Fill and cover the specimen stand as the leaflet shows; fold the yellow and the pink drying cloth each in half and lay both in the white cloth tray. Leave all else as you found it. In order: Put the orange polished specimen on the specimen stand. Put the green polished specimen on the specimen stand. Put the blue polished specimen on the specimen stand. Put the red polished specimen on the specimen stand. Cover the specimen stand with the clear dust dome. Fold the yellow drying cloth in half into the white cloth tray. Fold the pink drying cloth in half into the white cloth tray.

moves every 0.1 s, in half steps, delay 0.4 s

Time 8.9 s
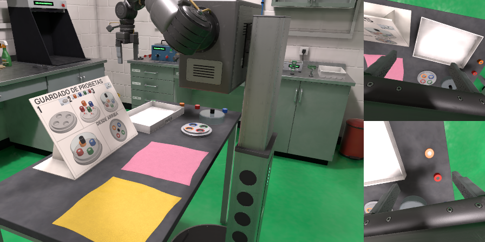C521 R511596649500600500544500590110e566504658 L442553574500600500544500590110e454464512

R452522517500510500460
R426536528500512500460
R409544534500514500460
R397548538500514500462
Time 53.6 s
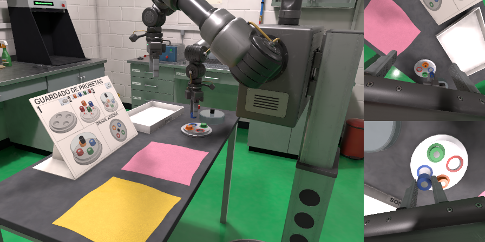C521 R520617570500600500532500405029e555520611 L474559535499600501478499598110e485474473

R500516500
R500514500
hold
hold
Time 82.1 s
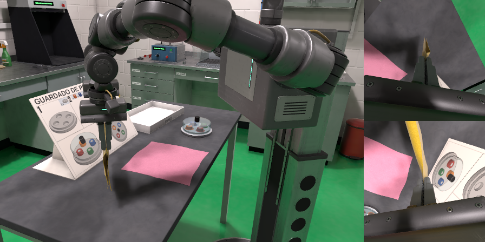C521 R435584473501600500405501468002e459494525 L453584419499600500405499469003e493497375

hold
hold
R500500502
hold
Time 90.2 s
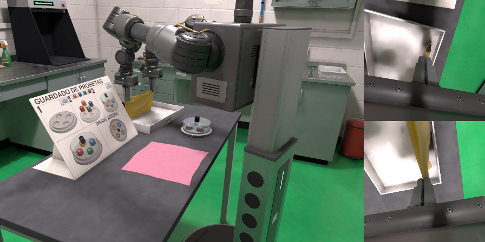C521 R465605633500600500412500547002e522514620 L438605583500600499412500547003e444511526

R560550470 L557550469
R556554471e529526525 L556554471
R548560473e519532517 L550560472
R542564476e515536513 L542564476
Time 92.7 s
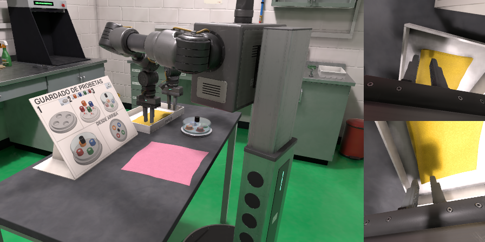C521 R492622617500600500412500547024e541523638 L465623568500600500412500547025e439524523

R509496449e479496484 L475494464
R505500475e488492490
Re498496498
hold
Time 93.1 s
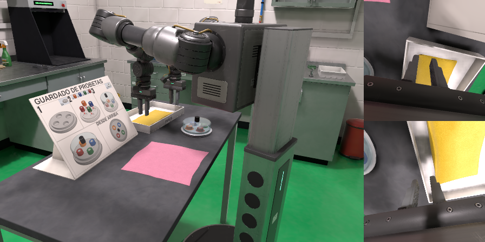C521 R495612602500600501412499547024e539516636 L459613559500600500412500547025e433513515

hold
B499500501
B494500509
B485500524
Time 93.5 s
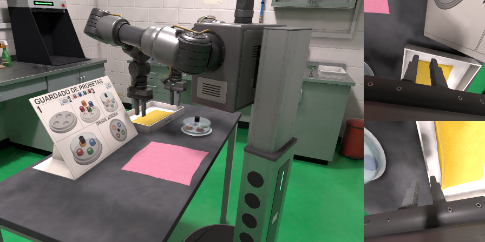C521 R496612598500600500412500547024e537515634 L457612556500600500412500547025e430512510

L501498496 B474499542
B464498557
R502494489 L502496489 B458497566
L501498494 B454497571
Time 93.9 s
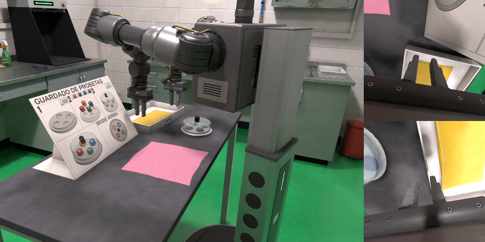C521 R496613596500600500411500546024e537515633 L457613554500600499411500546025e431512509

R500500500 B453497571
B456497567
B462498558
B470499545
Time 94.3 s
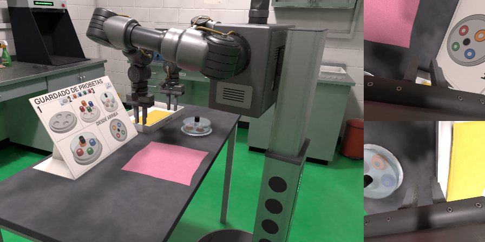C521 R493612574500600500405500531024e528515619 L461612526500600500405500530025e441512481

B480499528
R499502504
R499502506 L498502509
R497502507
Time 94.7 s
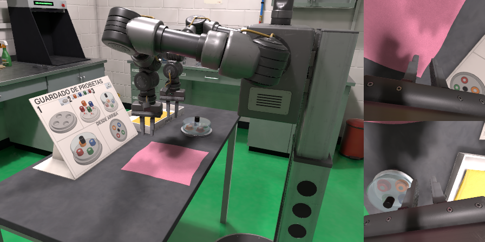C521 R494612550500600500401500513024e519515600 L472612496500600500401500513025e461512447

hold
hold
R503498493500502500518 L503498493500502500518
R505498475500508500500 L506498477500508500500
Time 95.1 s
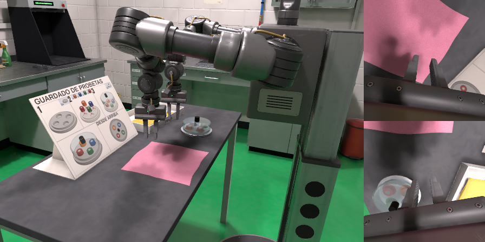C521 R495612546500600500400500509024e518515594 L475612492500600500400500509025e468512439

R507500452500514500500 L508498456500514500500
R513496420500520500500 L513496426500520500500
R516494401500524500500 L517496407500522500500
R518494393500524500500 L517494399500524500500
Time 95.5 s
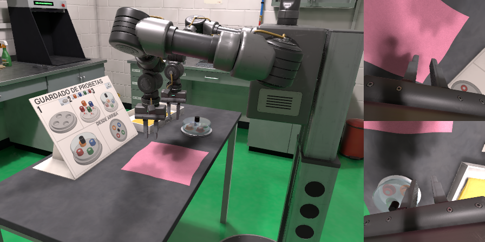C521 R495612545500600500401500511035e519515595 L475612492500600500401500510030e468512440

R517496397500522500500 L519494405500524500500
R515496416500518500500e475498421 L516496424500520498500
R510496437500514500500e483484434 L512498443500514498500
R506498466500508500500e493482461 L506498468500508500500
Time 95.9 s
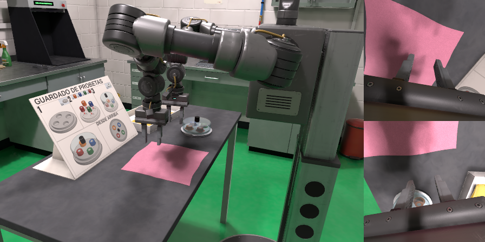C521 R498611530500600500403500524042e513516585 L478611477500600500403500524043e467511429

Re498494488
R502500500
hold
hold
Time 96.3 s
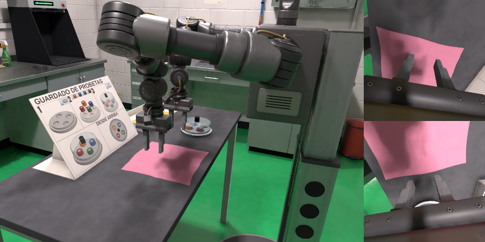C521 R500611514500600500407500536042e508516569 L480611463500600500407500535043e467510413

L500500498
hold
L500500498
R500500500 L500500498
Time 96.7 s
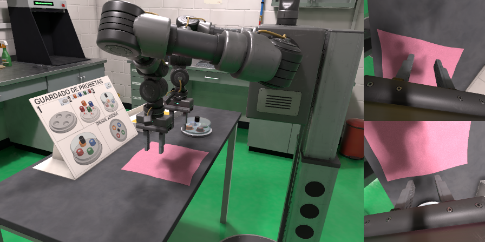C521 R501611514500600500407500536042e508515568 L481611462500600500407500536043e467510412

hold
hold
hold
R502526502 L502526502
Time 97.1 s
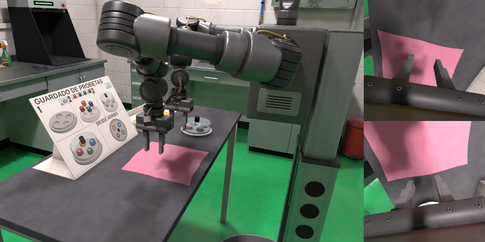C521 R501611513500600500407500536042e508515568 L480611462500600500407500536043e468510412

R503552506 L504552501500498500500e493538516
R503576507500498500500 L506574501e491556518
R501578506 L504578499500498500500e493560516
R503574504500498500500 L506574499500498500500
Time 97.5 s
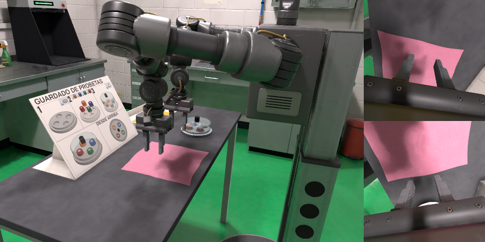C521 R501611513500600500407500536042e508515568 L480611462500600500407500536043e468510411

R500560500 L504562499
R500544500 L502544500
R500528502 L500528500
R500514500 L500514500
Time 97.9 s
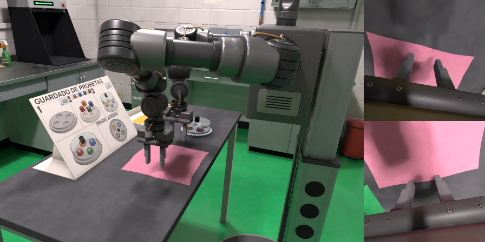C521 R501623514500600500406500535042e507525567 L481623462500600500406500535043e466519414

hold
hold
R500506502500500500490 L500506498500500498490
R502504502500500500490 L500506498500500498490
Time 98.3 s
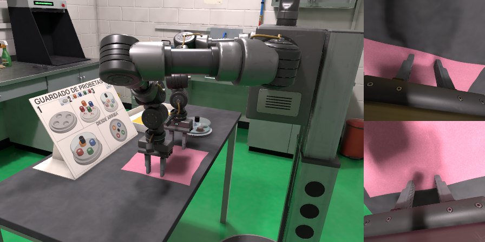C521 R501633514500600500406500535042e507533567 L482633462500600500406500534043e465527416

R502504502500500500490 L500506498500500500490
R498504502500500500490 L500506498500500500490
R498504502500500500490 L500506498500500500490
R498504502500500500490 L500506498500500498490
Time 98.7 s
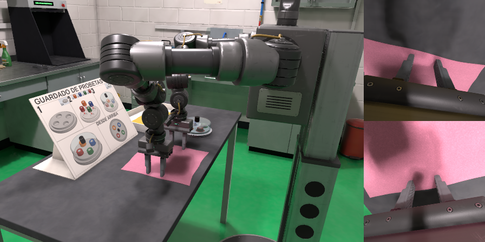C521 R501633514500600500406500535037e507533567 L482633462500600500406500534040e465527416

R498504502500500500490 L500506498500500498490
R498504502500500500493 L500506498500500500490
R500504502500500500493 L500506498500500500491
L500506498500500500492
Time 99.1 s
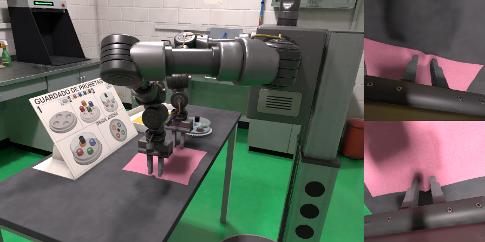C521 R502633515500600500406500535018e507533567 L482633462500600500406500534025e465527415

R500506502500500500495
hold
hold
R498504502
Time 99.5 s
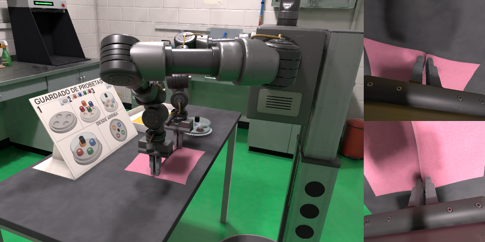C521 R502633515500600500406500534006e507533567 L482633462500600500406500534008e466527415

hold
R498502502 L500504498
L500502498
R498500502
L498500498500500500495
R498498502
R500498500 L500498498
R500496500
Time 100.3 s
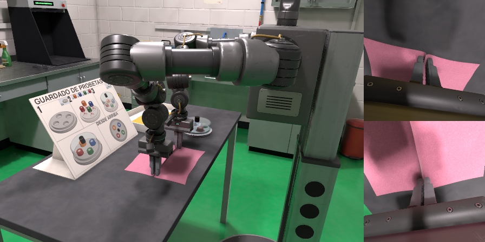C521 R502633515500600500406500534003e507533567 L482633462500600500406500534007e466527415

L500498500
hold
hold
hold
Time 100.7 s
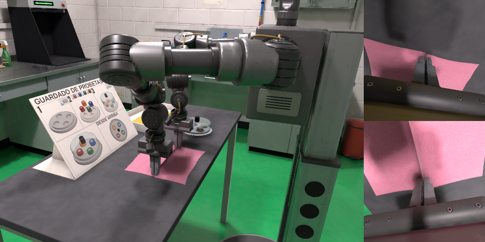C521 R501633515500600500406500534002e507533567 L482633462500600500406500534003e466527415

hold
hold
R500502502
L500500502
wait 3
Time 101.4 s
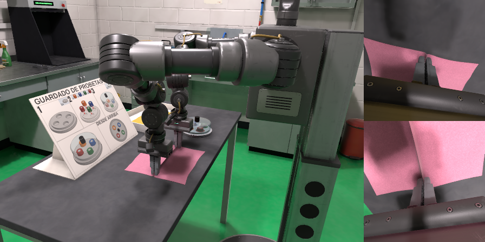C521 R501632515500600500406500534002e507533567 L482632462500600500406500534003e466527415

R502472500 L500472500
R500442502e499448506 L500442502
R496410513 L496410511
R493398526 L494398523498498498500
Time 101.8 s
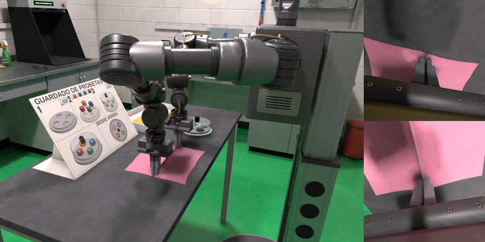C521 R501633515500600500406500534002e507533567 L482632462500600500406500534003e466527415

R481398550502496498500 L488398545498494498500e510414531
R467410573502490498500 L486410566498490498500
R457426594500486498500 L482426587500488500500
R451440607500484500500 L480440597500486500500
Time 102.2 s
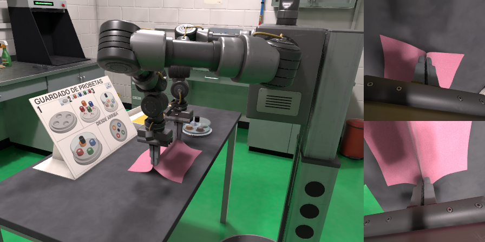C521 R501620516499600500406499534002e507525569 L481620463500600500406499534003e466519414

R448452612500484500500e541458567 L479452602500484500500
R446456612500484500500e539462556 L479456602500482500500
R447458608502484500500e538464550 L479458602500482502500
R452460603502486500500e532472539 L481460595500486502500
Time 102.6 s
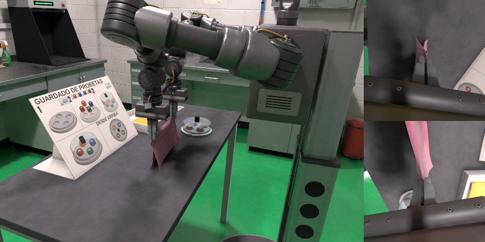C521 R494603531500600500404500528002e513510581 L478603477500600500404500528003e468505423

R461466587502490502500e526478530 L483466583500490500500
R473474564500494502500e521484523 L484474564500494500500
R486486535 L490486534
hold
